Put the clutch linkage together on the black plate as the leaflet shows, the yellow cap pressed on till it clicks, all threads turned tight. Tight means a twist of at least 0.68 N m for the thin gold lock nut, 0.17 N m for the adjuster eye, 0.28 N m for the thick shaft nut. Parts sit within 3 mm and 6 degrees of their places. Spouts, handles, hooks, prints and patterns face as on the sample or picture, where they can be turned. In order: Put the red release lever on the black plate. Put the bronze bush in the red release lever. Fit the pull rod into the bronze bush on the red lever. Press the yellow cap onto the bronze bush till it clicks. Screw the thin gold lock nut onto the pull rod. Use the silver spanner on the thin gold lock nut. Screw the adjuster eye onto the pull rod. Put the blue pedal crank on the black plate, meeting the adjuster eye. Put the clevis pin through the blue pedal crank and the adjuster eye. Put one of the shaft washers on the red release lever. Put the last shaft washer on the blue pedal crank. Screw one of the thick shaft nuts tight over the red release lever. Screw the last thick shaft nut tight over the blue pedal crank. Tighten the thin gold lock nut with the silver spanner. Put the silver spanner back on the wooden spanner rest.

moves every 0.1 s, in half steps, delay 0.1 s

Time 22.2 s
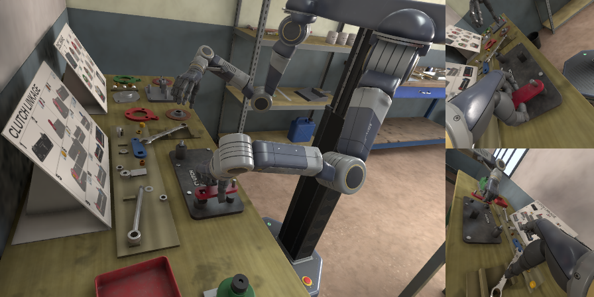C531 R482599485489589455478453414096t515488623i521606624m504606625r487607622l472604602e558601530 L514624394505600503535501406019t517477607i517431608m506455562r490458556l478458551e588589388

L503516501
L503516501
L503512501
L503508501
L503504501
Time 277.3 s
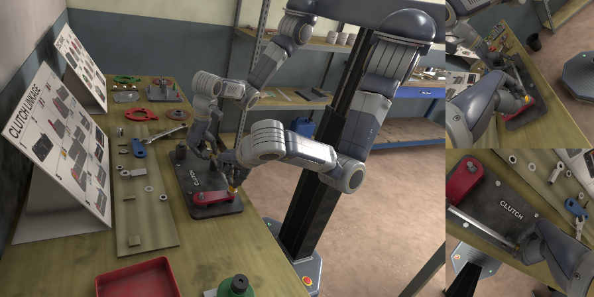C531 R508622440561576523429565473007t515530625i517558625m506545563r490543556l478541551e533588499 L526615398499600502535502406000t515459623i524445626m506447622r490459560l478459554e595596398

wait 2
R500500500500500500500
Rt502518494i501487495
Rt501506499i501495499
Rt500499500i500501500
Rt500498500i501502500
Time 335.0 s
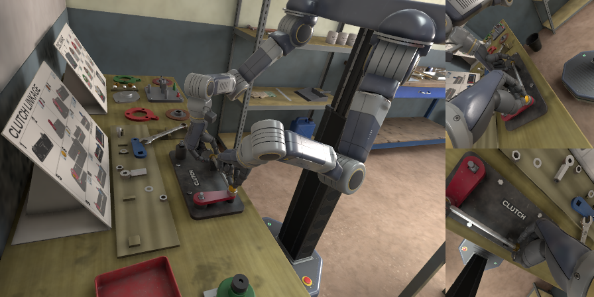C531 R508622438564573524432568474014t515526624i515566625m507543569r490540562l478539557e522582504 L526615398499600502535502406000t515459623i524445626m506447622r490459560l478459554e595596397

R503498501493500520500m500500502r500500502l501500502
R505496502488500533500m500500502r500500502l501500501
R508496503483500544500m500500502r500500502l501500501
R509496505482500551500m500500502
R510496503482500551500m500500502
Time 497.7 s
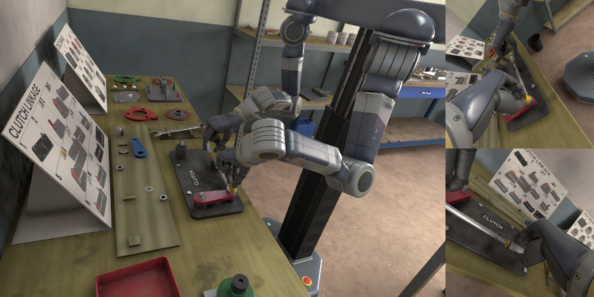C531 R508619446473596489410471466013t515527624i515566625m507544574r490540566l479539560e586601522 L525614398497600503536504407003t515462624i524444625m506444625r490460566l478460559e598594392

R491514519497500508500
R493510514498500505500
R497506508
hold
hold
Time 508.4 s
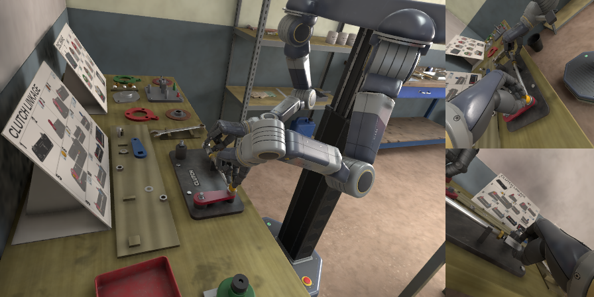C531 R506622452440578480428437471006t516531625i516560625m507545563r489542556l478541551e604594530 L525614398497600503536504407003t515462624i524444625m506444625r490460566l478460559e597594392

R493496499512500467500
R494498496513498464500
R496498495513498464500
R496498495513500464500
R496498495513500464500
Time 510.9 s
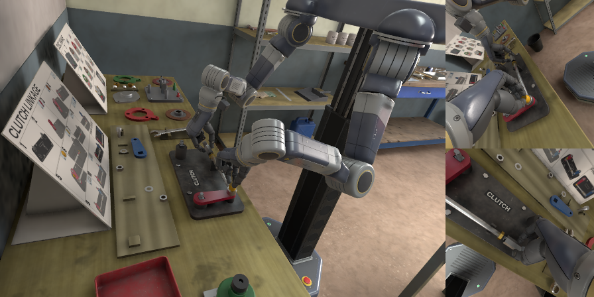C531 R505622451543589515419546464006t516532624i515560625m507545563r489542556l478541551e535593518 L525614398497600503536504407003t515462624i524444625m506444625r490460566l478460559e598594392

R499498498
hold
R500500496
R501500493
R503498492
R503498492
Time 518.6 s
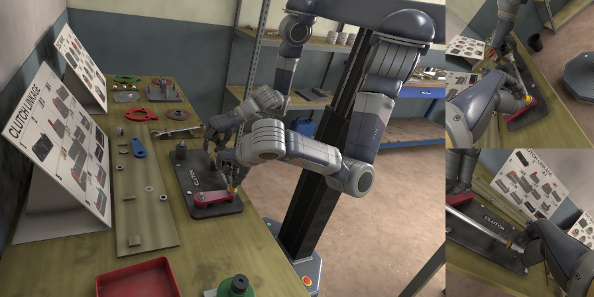C531 R510619445476597491410474466010t515530623i515566625m506543574r490540566l478540559e579602527 L525614398497600503536504407003t515462624i524444625m506444625r490460566l478460559e597594392

R500524500
R495530498
R492532497i500498500
R484520493i500496499
R479506491
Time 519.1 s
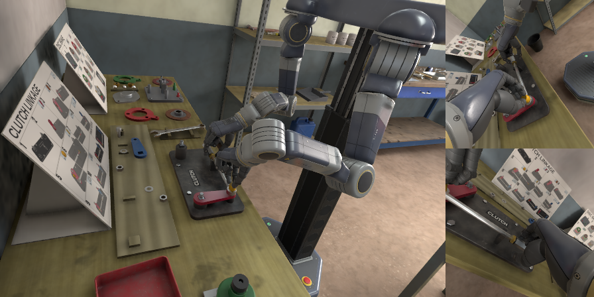C531 R510625445475597491410474466014t515527624i515568626m506543574r490540566l478540559e580602526 L525614398497600503536504407003t515462624i524444625m506444625r490460566l478460559e597594392

R475494491
R477488492
R487482495i500501501
R497474497
R504470500t500506499
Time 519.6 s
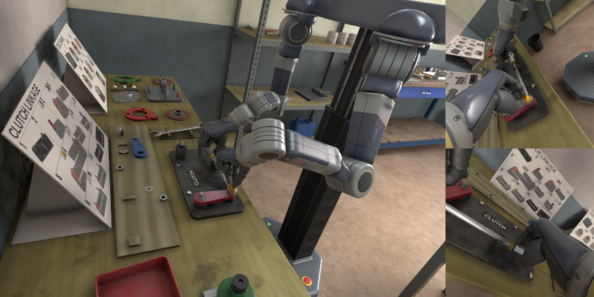C531 R505622443476597491410474466019t515522625i515567625m506543574r490540566l478540559e570603526 L525614398497600503536504407003t515462624i524444625m506444625r490460566l478460559e597594392

R510472503t500507499i500499500
R516484507t500508499
R521496509t500509498
R523504508t500506499
R523510508t500499500
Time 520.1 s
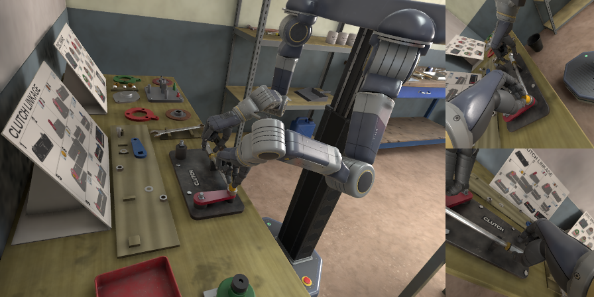C531 R509618444475596491410474466011t515529624i515567626m506543574r490540566l478540559e576602526 L525614398497600503536504407003t515462624i524444625m506444625r490460566l478460559e597594392

R513520505 Lm501484507
R503526501
R495530498t500498500
R490532496
R484520493i500495499
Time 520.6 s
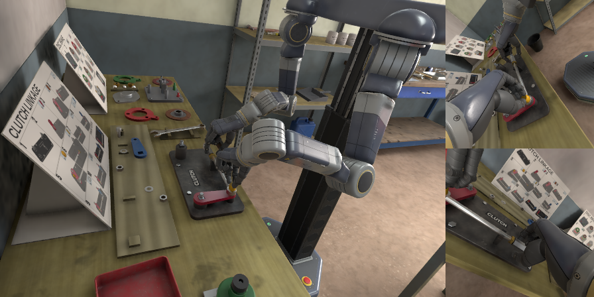C531 R510622445475596490410473466014t515528624i515571626m506543574r490540566l478540559e582602526 L525614398497600503536504407003t515462624i524444625m506444625r490460566l478460559e597594392

R477504492
R475494491i500499499
R477488492
R489482494i500501500
R497474497
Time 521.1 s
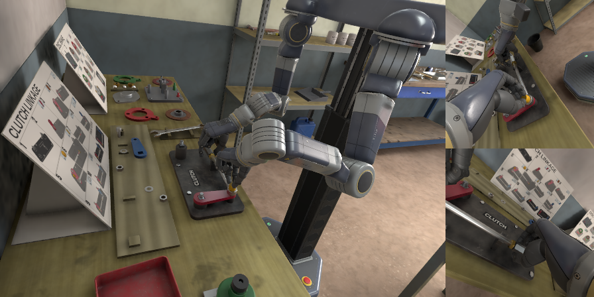C531 R505624443476597491410474466016t515524624i515566625m506543574r490540566l478540559e573603526 L525614398497600503536504407003t515462624i524444625m506444625r490460566l478460559e597594392

R504470500t501506500
R510472503t501508499
R516482507t501509499
R521494509t501509498
R523506508t501505499
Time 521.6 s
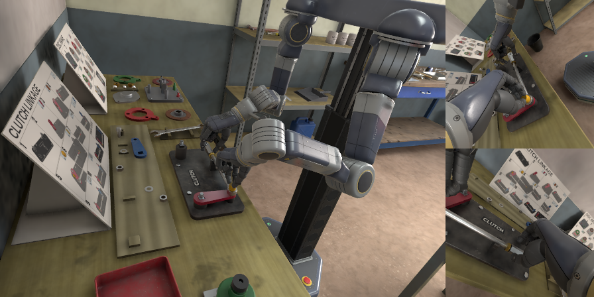C531 R508618444475596491410474466013t515527624i515567625m506543574r490540566l478540559e574602526 L525614398497600503536504407003t515462624i524444625m506444625r490460566l478460559e597594392

R523512508t500499500e559496495
R512518504
R502524499t499497501
R495530498i500499500
R492532497
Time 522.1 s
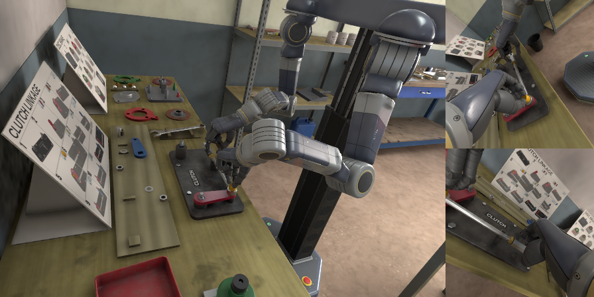C531 R511622445475596490410473466015t515528624i515570626m506543574r490540566l478540559e583602526 L525614398497600503536504407003t515462624i524444625m506444625r490460566l478460559e597594392

R484518493i500495500
R477504490
R475494491
R477490492i500500499
R489482494i500501500
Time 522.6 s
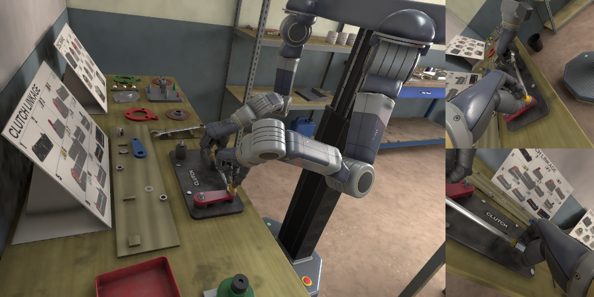C531 R506624443476597491410474466014t515526625i515566626m506543574r490540566l478540559e572603526 L525614398497600503536504407003t515462624i524444625m506444625r490460566l478460559e597594392

R497474499i500501500
R503470501t501506498
R508472503t501507498
R516482507t501508498
R521494509t501509499
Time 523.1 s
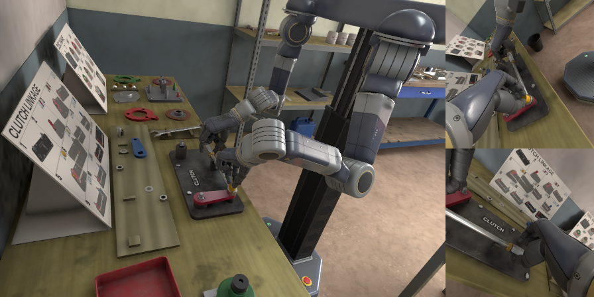C531 R506618443476597491410474465017t515523625i515567626m506543574r490540566l478540559e571603526 L525614398497600503536504407003t515462624i524444625m506444625r490460566l478460559e597594392

R513500505t501505500
Rt500499501
hold
Rt499497500
hold
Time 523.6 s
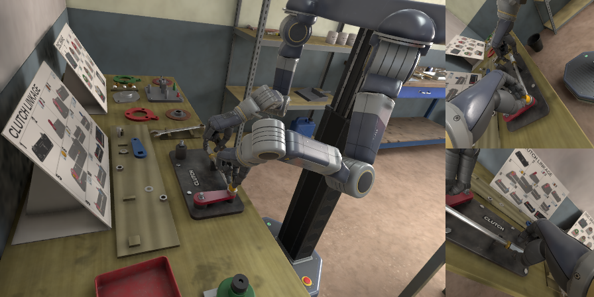C531 R509618444475596491410474466012t515529624i515567626m506543574r490540566l478540559e574603526 L525614398497600503536504407003t515462624i524444625m506444625r490460566l478460559e597594392

R504502500
R512506504
R516512507
R510520504e547494494
R500526500e531494496
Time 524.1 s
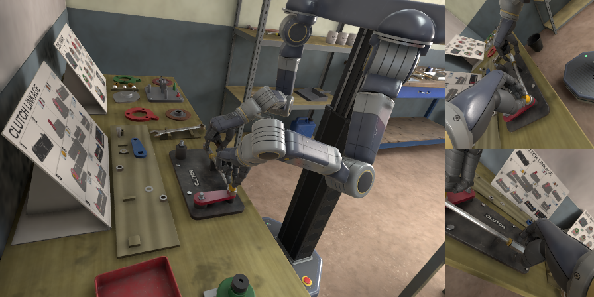C531 R511619445476597491410474466013t515527624i515567626m506543574r490540566l478540559e580602526 L525614398497600503536504407003t515462624i524444625m506444625r490460566l478460559e597594392

R494530496e512498497
R490530496i500496499e496502500
R482516492i500495499e473504502
R477500490e452506504
R475492491i500499500
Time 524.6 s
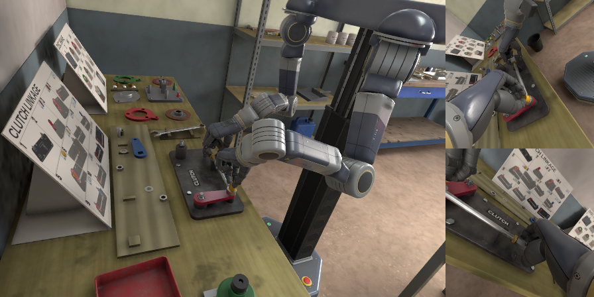C531 R508625444475596491410474466013t515527624i515567625m506543574r490540566l478540559e578602526 L525614398497600503536504407003t515462624i524444625m506444625r490460566l478460559e598594392

R480488493 Lm501485507
R490480496i500501500
R497472499
R505470502t501507499
R510474504t501508499
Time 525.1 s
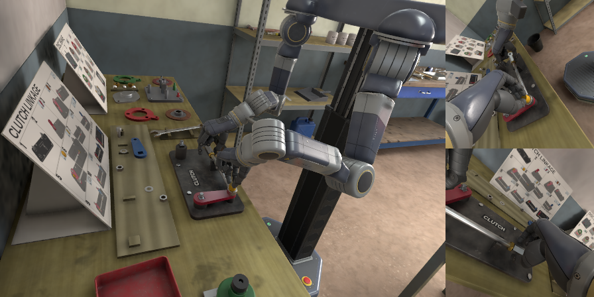C531 R505621443476597491410474466019t514521625i515567625m506543574r490540566l478540559e569602527 L525614398497600503536504407003t515462624i524444625m506444625r490460566l478460559e597594392

R516486507t501509499
R521498509t501509499
R525506509t500504499
R522512506t499499500
R510520503t499497500
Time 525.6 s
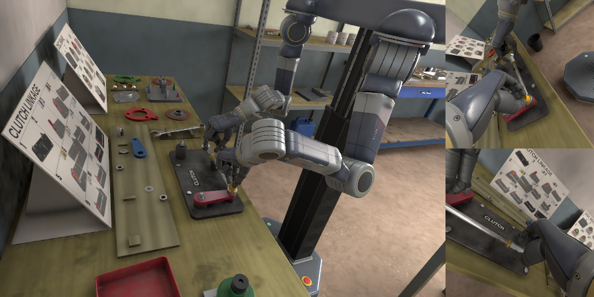C531 R510619445476597491410474466010t516530624i515567625m506543574r490540566l478540559e581602525 L525614398497600503536504407003t515462624i524444625m506444625r490460566l478460559e597594392

R500526500
R495530498
R490530496i500496500
R482516492
R477500490i500496500
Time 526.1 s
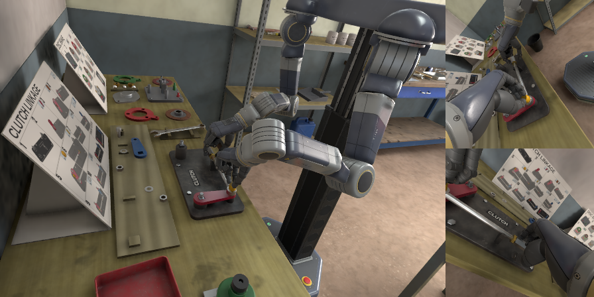C531 R509625444476597491410474466014t515527624i515568625m506543574r490540566l478540559e581602525 L525614398497600503536504407003t515462624i524444625m506444625r490460566l478460559e597594392

R475492491i500499500
R480488493
R490480496i500501500
R497474499
R505470502t501507500
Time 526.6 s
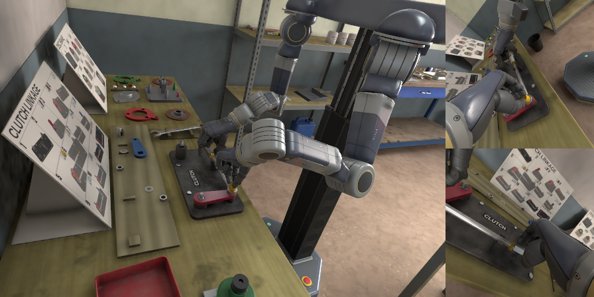C531 R505622443476597491410474466019t515522625i515567626m506543574r490540566l478540559e569602526 L525614398497600503536504407003t515462624i524444625m506444625r490460566l478460559e597594392

R510474504 Lm500484507
R518486506t501508499
R523496508t501509499
R523506508t500505499e572496490 Lm501484507
R520514507t499499500e575492487
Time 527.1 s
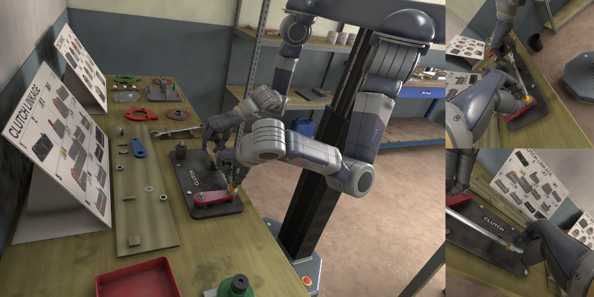C531 R509618444475596491410474466011t516530624i515567626m506543574r490540566l478540559e579602525 L525614398497600503536504407003t515462624i524444625m506444625r490460566l478460559e598594392

R510520503t499497500
R500526500
R495530498
R490528496t500499500i500496499
R482516492i500495499
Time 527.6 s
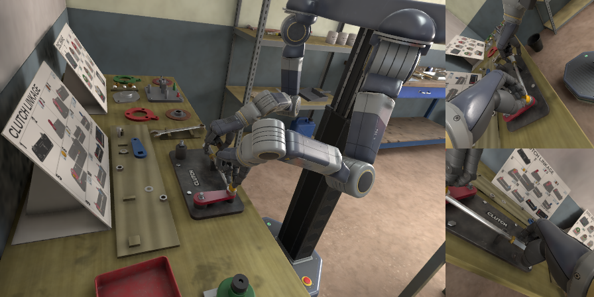C531 R510624445475596491410474466014t515527624i515570626m506543574r490540566l478540559e585601524 L525614398497600503536504407003t515462624i524444625m506444625r490460566l478460559e597594392

R477502490
R475494491i500499500
R478488494
R490480496i500501500
R497472499 Lm501484507
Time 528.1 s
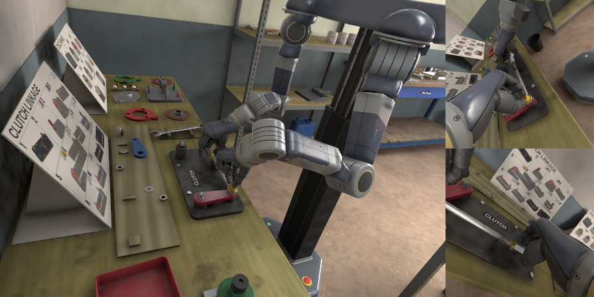C531 R505623443476597491410474466018t515522625i515566625m506543574r490540566l478540559e570602527 L525614398497600503536504407003t515462624i524444625m506444625r490460566l478460559e598594392

R505470502t500507499
R510474504t500508499
R518486508t500509498
R523496508t500509498
R525504507t500505499e582496484
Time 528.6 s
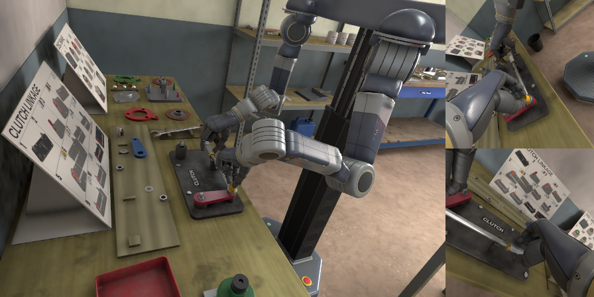C531 R507618444476597491410474466015t515525625i515567625m506543574r490540566l478540559e571602526 L525614398497600503536504407003t515462624i524444625m506444625r490460566l478460559e598594392

R520512507t500499500e585490480
R510520503t500497501
R500526500
R495530498i500499500
R490530496t500499500i500496500
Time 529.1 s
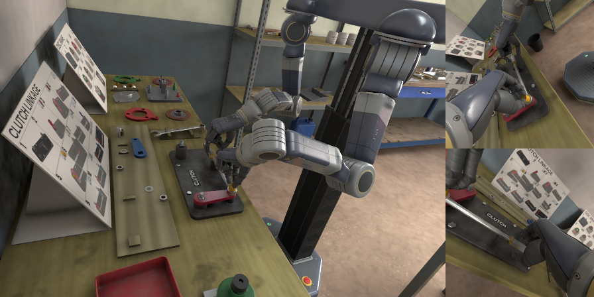C531 R511622445475596490410473466014t515528624i515570625m506543574r490540566l478540559e587601523 L525614398497600503536504407003t515462624i524444625m506444625r490460566l478460559e597594392

R482516492
R477500490i500496500
R475492491i500499500 Lm502485506
R478488494
R488482496i500501500e435500516
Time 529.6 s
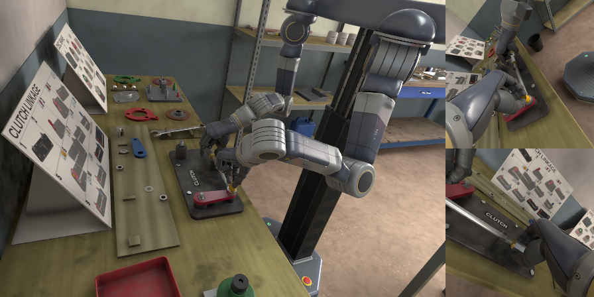C531 R505624443475597491410474466015t515525624i515566625m506543574r490540566l478540559e571602527 L525614398497600503536504407003t515462624i524444625m507444625r490460566l478460559e598594392

R498474501e456498509 Lm501485507
R505470502t500508499
R510474504t500509499
R520484507t500509499
R521494509t500509499
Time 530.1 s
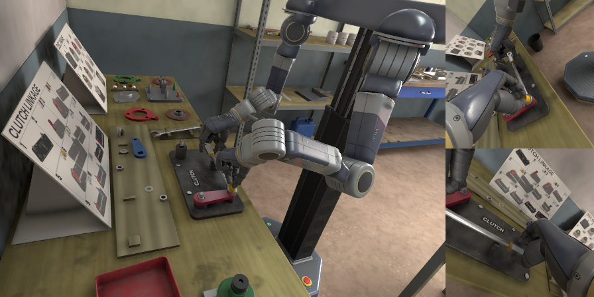C531 R506619443475596491410474466018t515522625i515567626m506543574r490540566l478540559e566602528 L525614398497600503536504407003t515462624i524444625m507444625r490460566l478460559e598594392

R512500504t500505499
Rt500499500 Lm500484507
Rt500497500
hold
R500500500499500503500t500498500
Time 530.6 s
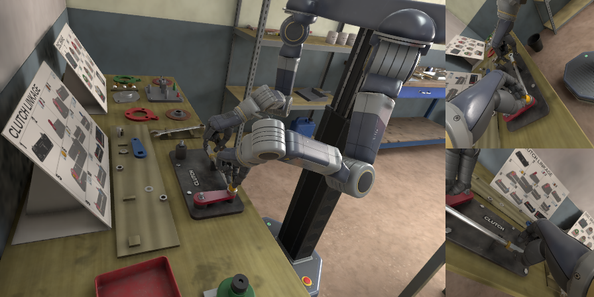C531 R509618444475597491410474466011t515529624i515567626m506543574r490540566l478540559e577602525 L525614398497600503536504407003t515462624i524444625m506444625r490460566l478460559e597594392

R499502498497500508500
R502504499493500514500e589484479
R503506501492502523500 Lm501485507
R503508503491502530500
R503510503488500533500
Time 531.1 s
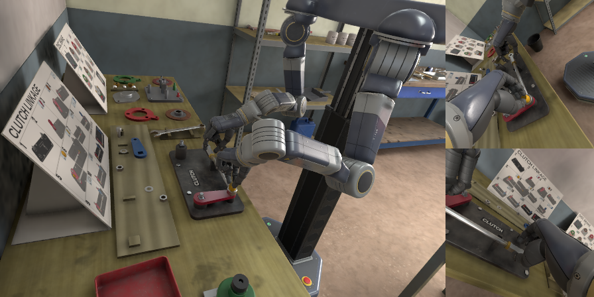C531 R508619444465593487413463468013t515527624i515567626m506543574r490540566l478540559e593599522 L525614398497600503536504407004t515462624i524444625m506444625r490460566l478460559e597594392

R505512502488500533500
R504512500490500532500
R504512498490500532500
R502510499490500532500
R500506500489500531500
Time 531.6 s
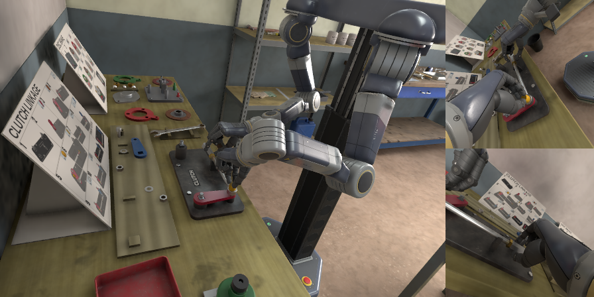C531 R509622444437574477430433473013t515527624i515567626m506543574r490540566l478540559e602595529 L525614398497600503536504407003t515462624i524444625m506444625r490460566l478460559e597594392

R500504500490500523500 Lm501486507
R499502498493500516500
R499502498497500508500
hold
hold
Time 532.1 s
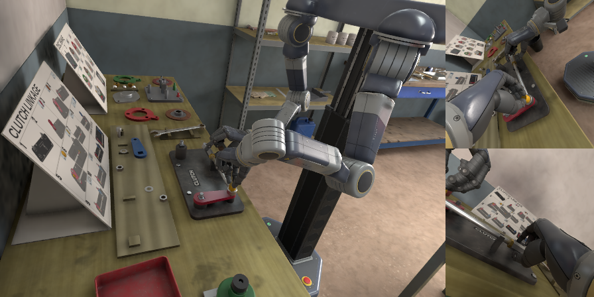C531 R509622444426562472442421478013t515527624i515567626m506543574r490540566l478540559e597597533 L525614398497600503536504407003t515462624i524444625m506444625r490460566l478460559e597594392

Rt500501500i500498500
Rt500504500i500495500
Ri500495500 Lm502486507
Rt500504500i500494500
Rt500499500i500494500
Ri501494500
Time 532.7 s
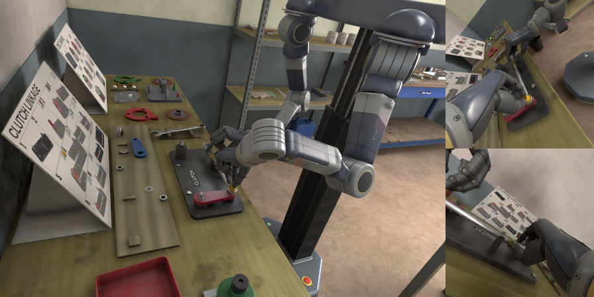C531 R509622444426562472442421478008t515530624i515561626m506543574r490540566l478540559e597597533 L525614398497600503536504407003t515462624i524444625m507444625r490460566l478460559e597594392

Rt501510498i502490497m500500499r500500499 Lm501485507
Rt503525492i504479490m500500497r500500497l501500498
Rt504535485i506468482
Rt504534484i507467481m500500497r500500497l501501497
Rt504535484i507466482m500500497r500500497 Lm500485507
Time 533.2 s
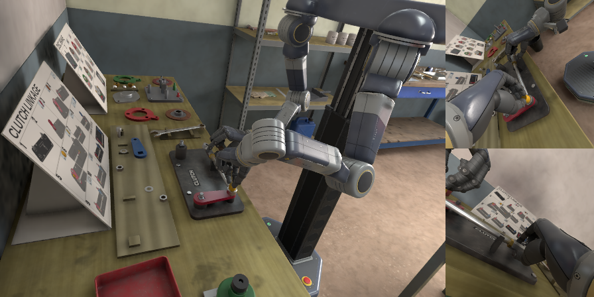C531 R509622444426562472442421478005t515532624i516559625m506543571r490540563l479540557e597597533 L525614398497600503536504407003t515462624i524444625m507444625r490460566l478460559e597594392

R497500499502500495500m500500497l501500498
R497498499504500488500m500500497r500500497l500500498
R496498500509500479500m500500497l500500498e532490478
R496498500510500472500 Lm501485507
R496498500511500469500m500500497r500501497l500501498
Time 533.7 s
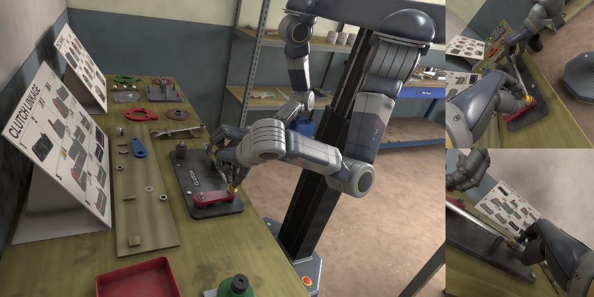C531 R508622444436573476431432474005t515532624i516559625m507544567r490540560l478540554e603595528 L525614398497600503536504407003t515462624i524444625m506444625r490460566l478460559e597594392

R493496499513500469500
R493496499511500469500m500500497l500501498
R493496499510500468500
R493496499512500467500t504536483i507468482m500501498r500501499l500501499
R493498499512500467500
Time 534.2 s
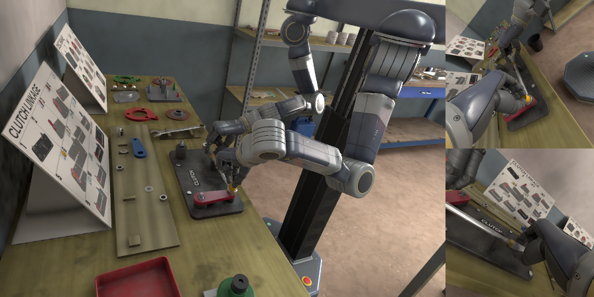C531 R508621444461591485415458468006t515530625i516558625m507544564r490541557l478542552e604595517 L525614398497600503536504407003t515462624i524444625m506444625r490460566l478460559e597594392

R495498498512498467500
R497498497512498467500i506469483r500501499 Lm501485507
R497500499512500467500
R497502499512500467500
R497502499512500471500
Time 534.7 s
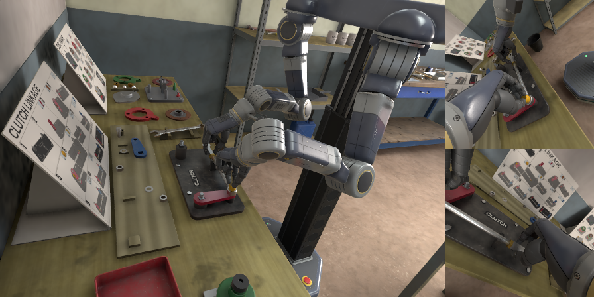C531 R507622444489599496407488465007t516529625i517557625m507545563r490542556l478542551e592598506 L525614398497600503536504407003t515462624i524444625m506444625r490460566l478460559e597594392

R497500499508500477500e496482432
R499500498505500485500i505470484r500501500
hold
Ri505471485
hold
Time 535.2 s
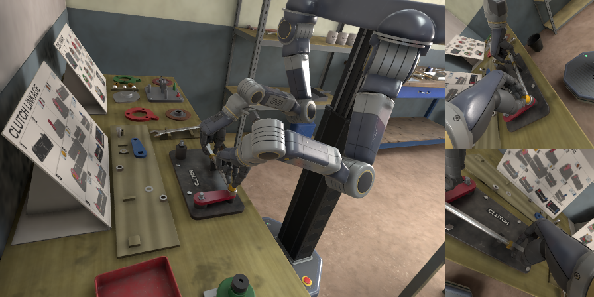C531 R507621444499600500406499465008t516528625i516556624m507545563r490543556l478542551e592596497 L525614398497600503536504407003t515462624i524444625m506444625r490460566l478460559e597594392

Rt503536485i505474487
Rt501518495i502488495
Rt500499500i501500500
Rt500498500i500502500
Rt500497499i500503500
R502504499501500497500t500497499i500503500
R500504500t500497499i500506500m500499503r500499502l500499501
Rt500499500i499508501m500497504r500500504l501497503
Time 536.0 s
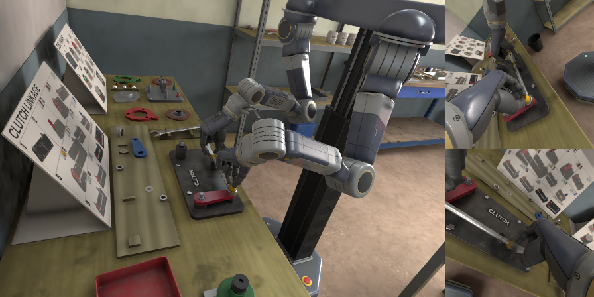C531 R507621444500600500406500465013t516525625i516560624m507545563r490543556l478542551e592595496 L525614398497600503536504407003t515462624i524444625m506444625r490460566l478460559e597594392

Rt500502500i499508501m500498508r500499504l500498503 Lm501484506
Rt500503500i499503501m500500506r500497505l501498505
Ri499499500m500501506r500497504
Rr500498504l501499504
Lm501485507
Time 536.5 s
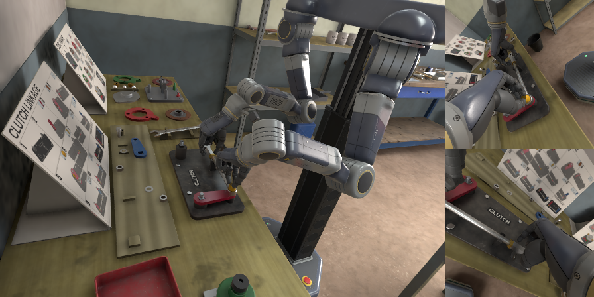C531 R507622444500600500406500465015t516526624i515568626m507543571r490540562l479539556e592595496 L525614398497600503536504407004t515462624i524444625m506443625r490460566l478460559e597594392

Rt499501500m499501502r500500502
R503498501498500505500l500500501
R503496503496500512500r500501501 Lm501486507
R506494504493500520500
R509492505490500528500
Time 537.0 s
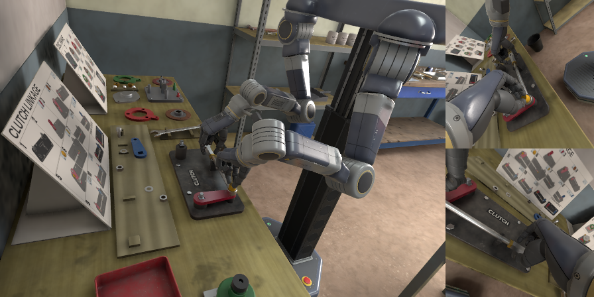C531 R508621444494600498407494465014t515527624i515567625m506544574r490540565l479539559e592596500 L525614398497600503536504407004t515462624i524444625m506443625r490460566l478460559e597594392

R508492503490500528500r500500501e475522597
R504492500491500521500e473512572
R502494499494500511500e485504537 Lm501486507
hold
hold
